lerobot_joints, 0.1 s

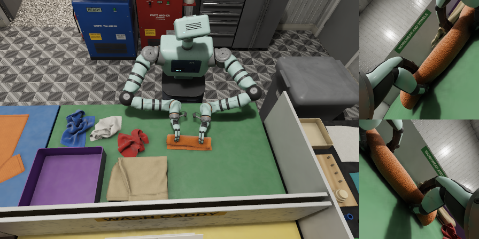R joints 72 41 -80 118 24 -108 126, 552 -55 824, 59 -4 -80, 80 11 59, 31, tips 13 19 104, 18 62 105, 4 64 105. L joints 86 53 -98 121 18 -90 133, 564 94 824, 59 -4 -81, -79 21 -58, 32, tips 13 -19 104, 18 -63 105, 3 -64 105. Torso joints 161. Base. Camera 1213 -97 1953, -58 5 -81, 1 100 5
{"right_j1.pos": 72.4, "right_j2.pos": 41.5, "right_j3.pos": -80.3, "right_j4.pos": 117.9, "right_j5.pos": 23.8, "right_j6.pos": -107.9, "right_j7.pos": 126.2, "right_grip.pos": 39, "right_thumb_x.pos": 13.3, "right_thumb_y.pos": 19.3, "right_thumb_z.pos": 103.9, "right_index_x.pos": 17.7, "right_index_y.pos": 62.5, "right_index_z.pos": 104.9, "right_middle_x.pos": 3.5, "right_middle_y.pos": 63.7, "right_middle_z.pos": 104.8, "left_j1.pos": 86.0, "left_j2.pos": 53.4, "left_j3.pos": -97.7, "left_j4.pos": 120.6, "left_j5.pos": 17.7, "left_j6.pos": -90.0, "left_j7.pos": 132.8, "left_grip.pos": 39, "left_thumb_x.pos": 13.3, "left_thumb_y.pos": -19.4, "left_thumb_z.pos": 103.7, "left_index_x.pos": 17.8, "left_index_y.pos": -62.9, "left_index_z.pos": 105.3, "left_middle_x.pos": 3.3, "left_middle_y.pos": -64.1, "left_middle_z.pos": 104.9, "t1.pos": 160.7, "forward.pos": 0.0, "left.pos": 0.0, "turn_left.pos": 0.0}

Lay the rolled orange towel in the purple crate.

{"right_j1.pos": 71.4, "right_j2.pos": 41.0, "right_j3.pos": -81.9, "right_j4.pos": 116.8, "right_j5.pos": 18.5, "right_j6.pos": -108.0, "right_j7.pos": 127.8, "right_grip.pos": 41, "right_thumb_x.pos": 12.4, "right_thumb_y.pos": 15.5, "right_thumb_z.pos": 104.7, "right_index_x.pos": 17.8, "right_index_y.pos": 62.3, "right_index_z.pos": 105.6, "right_middle_x.pos": 3.5, "right_middle_y.pos": 61.7, "right_middle_z.pos": 104.7, "left_j1.pos": 84.5, "left_j2.pos": 52.2, "left_j3.pos": -98.8, "left_j4.pos": 119.1, "left_j5.pos": 12.8, "left_j6.pos": -92.2, "left_j7.pos": 135.6, "left_grip.pos": 42, "left_thumb_x.pos": 12.4, "left_thumb_y.pos": -15.6, "left_thumb_z.pos": 104.7, "left_index_x.pos": 17.8, "left_index_y.pos": -62.7, "left_index_z.pos": 105.4, "left_middle_x.pos": 3.3, "left_middle_y.pos": -62.1, "left_middle_z.pos": 104.9, "t1.pos": 161.9, "forward.pos": -0.1, "left.pos": 0.0, "turn_left.pos": 0.0}
